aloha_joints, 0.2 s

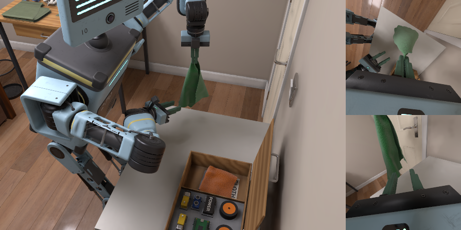R joints 111 16 -124 137 158 68 -72, 345 90 192, 55 80 -23, 83 -56 0, 34. L joints 155 49 -108 118 121 -88 170, 397 209 356, 1 -5 -100, 96 27 0, 2. Torso joints 438. Base. Camera 642 -878 1096, -22 69 -69, 96 29 -2
[2.699, 0.860, -1.888, 2.059, 2.103, -1.530, 2.966, 0.02, 1.932, 0.272, -2.166, 2.386, 2.755, 1.192, -1.262, 0.31, 0.438, 0.000, 0.000, 0.000]

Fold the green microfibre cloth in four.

[2.700, 0.860, -1.889, 2.059, 2.104, -1.530, 2.967, 0.00, 1.932, 0.272, -2.166, 2.386, 2.755, 1.192, -1.262, 0.31, 0.438, 0.000, 0.000, 0.000]
